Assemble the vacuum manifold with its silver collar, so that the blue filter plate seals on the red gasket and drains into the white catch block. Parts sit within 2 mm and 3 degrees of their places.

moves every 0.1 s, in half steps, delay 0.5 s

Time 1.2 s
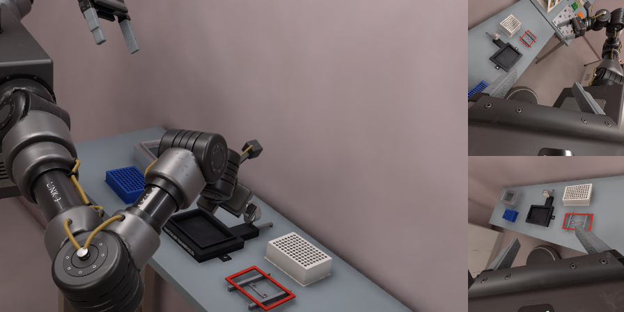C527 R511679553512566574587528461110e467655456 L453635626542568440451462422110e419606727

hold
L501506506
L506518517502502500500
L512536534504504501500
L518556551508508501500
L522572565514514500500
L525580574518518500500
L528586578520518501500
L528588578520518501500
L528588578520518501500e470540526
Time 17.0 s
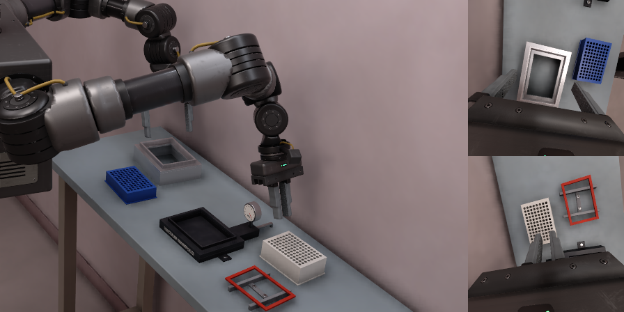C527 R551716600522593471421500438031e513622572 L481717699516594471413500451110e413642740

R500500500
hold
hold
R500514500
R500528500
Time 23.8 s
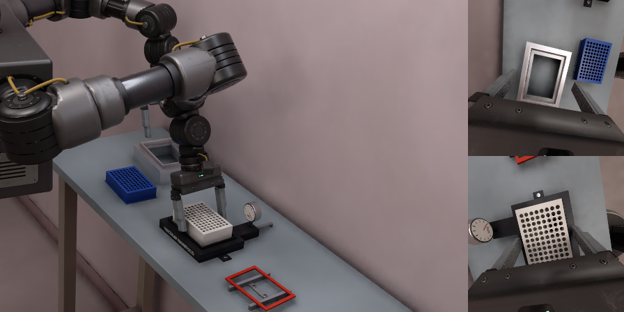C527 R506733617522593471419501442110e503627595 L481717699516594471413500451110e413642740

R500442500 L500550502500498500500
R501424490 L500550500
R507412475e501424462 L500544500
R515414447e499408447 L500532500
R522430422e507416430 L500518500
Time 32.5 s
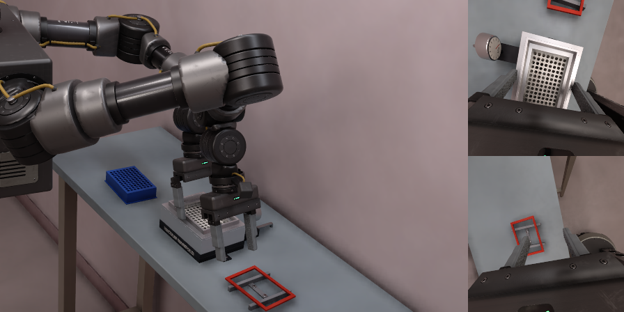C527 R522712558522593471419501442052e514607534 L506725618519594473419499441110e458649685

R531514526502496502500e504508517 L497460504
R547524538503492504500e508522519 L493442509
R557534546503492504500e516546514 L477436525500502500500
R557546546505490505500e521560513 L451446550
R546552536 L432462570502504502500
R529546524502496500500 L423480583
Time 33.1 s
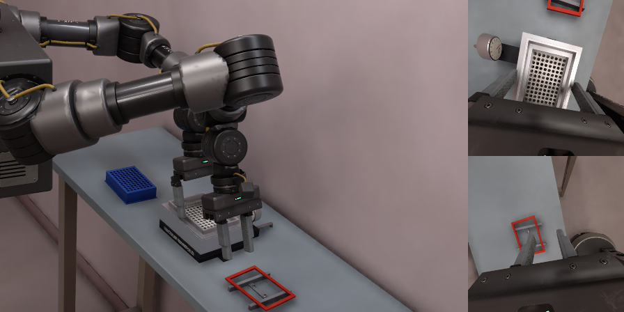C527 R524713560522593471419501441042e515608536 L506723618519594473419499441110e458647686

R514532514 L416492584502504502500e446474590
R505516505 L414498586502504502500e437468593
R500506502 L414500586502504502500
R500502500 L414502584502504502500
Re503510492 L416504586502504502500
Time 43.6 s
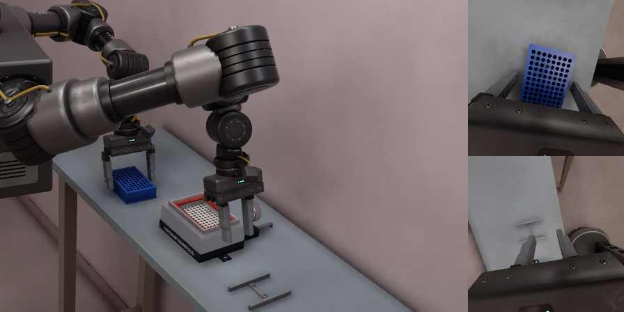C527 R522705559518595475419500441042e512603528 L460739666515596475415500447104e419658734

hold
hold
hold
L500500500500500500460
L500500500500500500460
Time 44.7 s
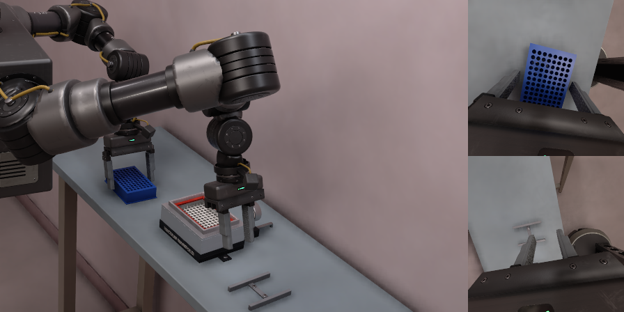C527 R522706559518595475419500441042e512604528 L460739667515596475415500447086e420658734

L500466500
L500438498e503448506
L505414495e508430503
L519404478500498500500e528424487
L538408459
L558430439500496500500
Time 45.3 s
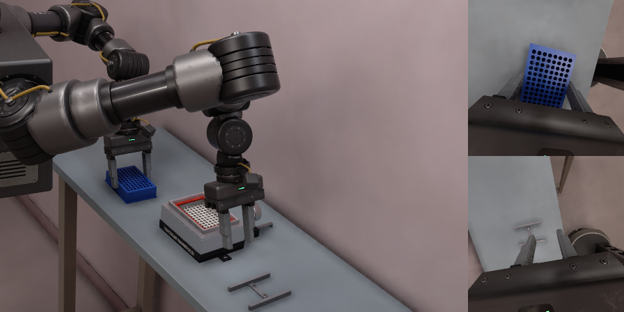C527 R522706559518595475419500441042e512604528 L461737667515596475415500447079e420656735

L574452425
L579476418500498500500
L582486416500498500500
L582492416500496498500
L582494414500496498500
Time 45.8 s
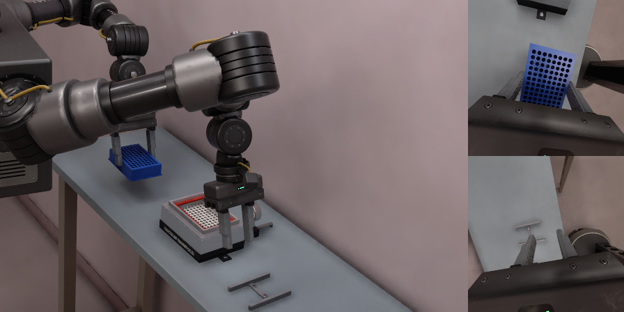C527 R522706559518595475419500441042e512604528 L465717662516596475416500446079e428640730

L582496414500496498500
L582496414
L582498416
L575504423500498498500
L558518443
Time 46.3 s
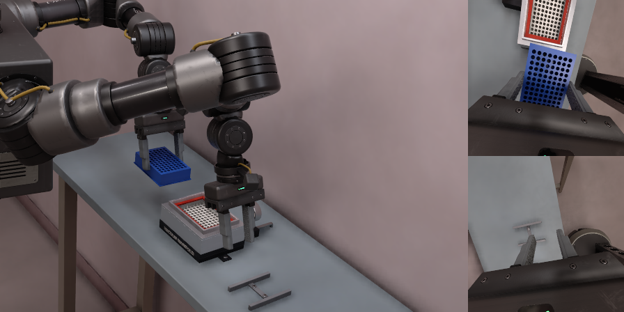C527 R522706559518595475419500441042e512604528 L484712641516596476418500443079e446637708

L537528464
L518526484498498498500
L507516495
hold
L498502502
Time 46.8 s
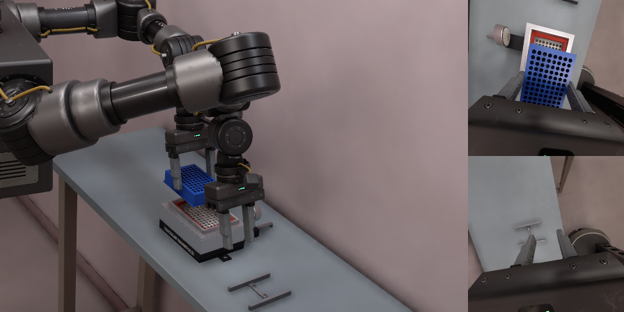C527 R522706559518595475419500441042e512604528 L503712621517596476419500442079e458637685

hold
hold
hold
L500500502
hold
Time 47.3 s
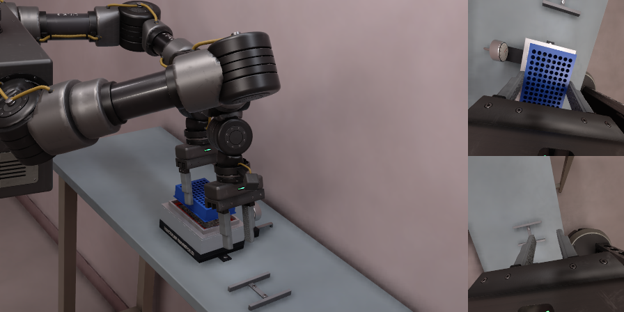C527 R522706559518595475419500441042e512604528 L506716618518595476419500441079e459640683

hold
L500512500
L500524500502500502500
L500528500
L500520500
L500512500
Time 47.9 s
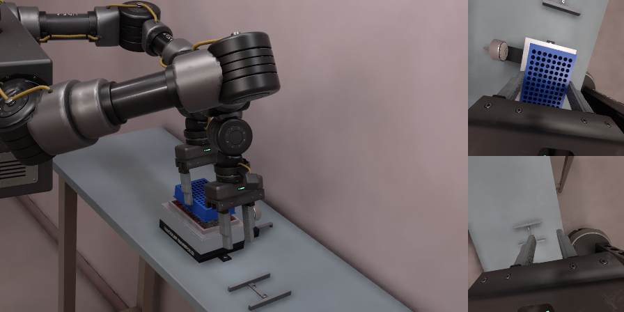C527 R522706559518595475419500441042e512604528 L506717618518595476419500441079e459640683

L500508500
hold
hold
hold
L500504500500500500525
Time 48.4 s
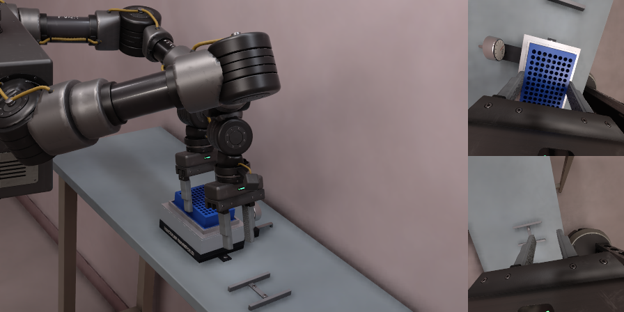C527 R522706559518595475419500441042e512604528 L506722618517596477419500441079e459643682

hold
hold
hold
L498492500
L498480500
L500464500
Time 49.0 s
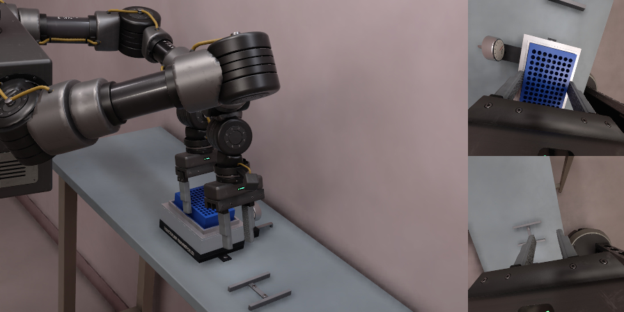C527 R522706559518595475419500441042e512604528 L506722618517596476419500441099e459644682

L500448500
L500430500
L496412501
L488408502e489422505
L473416507e482414512
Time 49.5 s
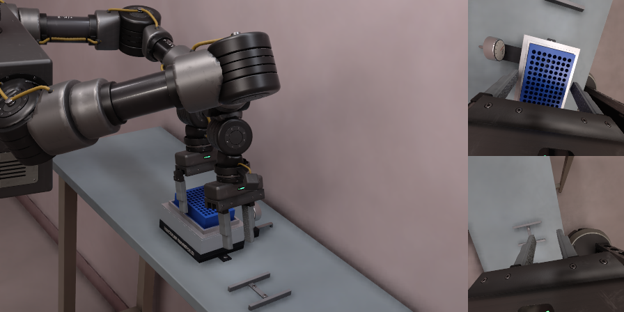C527 R522706559518595475419500441042e512604528 L506719618517596476419500441104e459642682

L462440509
L458468511
L469488508
L483500506
hold
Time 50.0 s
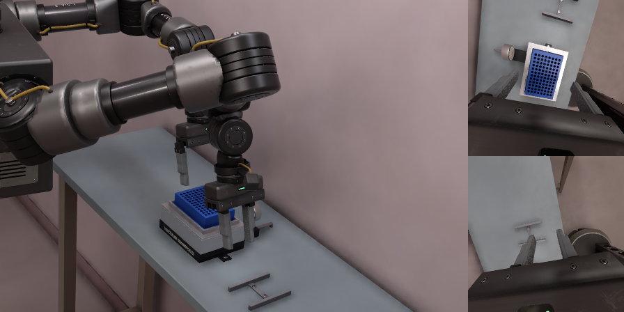C527 R522706559518595475419500441042e512604528 L504700618517596476419500441104e457626684

L498502500
hold
hold
hold
hold
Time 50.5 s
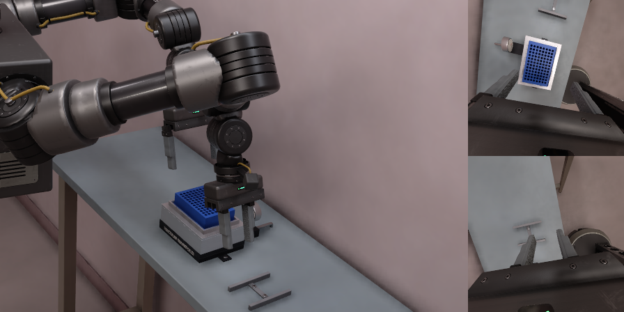C527 R522706559518595475419500441042e512604528 L498696620517596476419500441104e454622688

hold
L500502500
hold
hold
L500500500
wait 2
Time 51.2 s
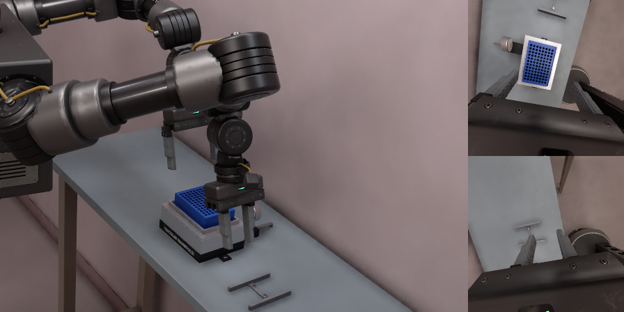C527 R522706559518595475419500441042e512604528 L498696620517596476419500441104e454623688

hold
hold
hold
hold
hold
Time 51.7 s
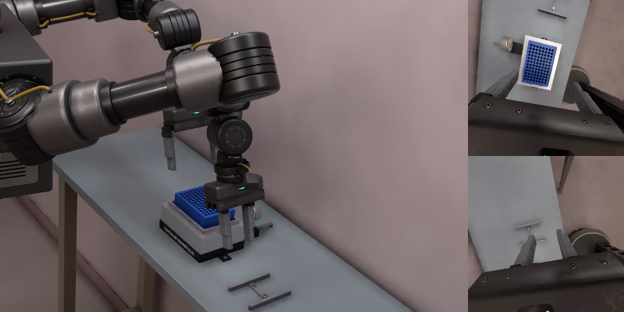C527 R522706559518595475419500441042e512604528 L498696620517596476419500441104e454623688

hold
hold
hold
hold
hold
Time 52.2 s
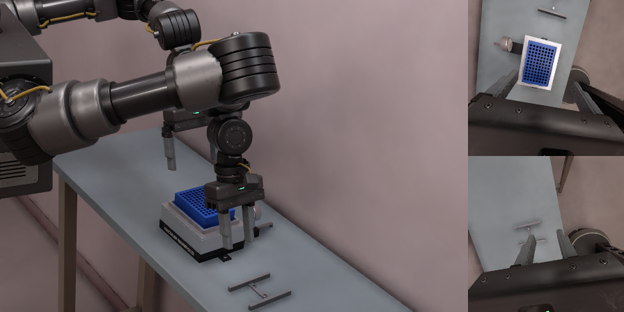C527 R522706559518595475419500441042e512604528 L498696620517596476419500441104e454623688

done
